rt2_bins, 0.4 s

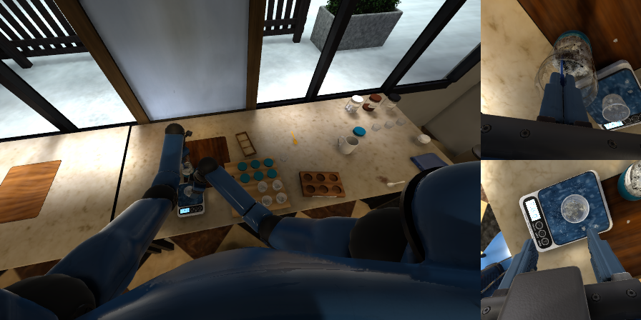R 460 139 159, 7 41 -91, 98 -17 0, 66. L 647 204 142, 3 15 -99, -73 -67 -13, 6. Base. Head -10 57. Camera 98 -13 923, 53 -10 -84, -18 -98 0

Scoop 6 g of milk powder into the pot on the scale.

0 128 128 128 128 128 128 76 127 126 151 109 131 127 255 128 128 128 128 128
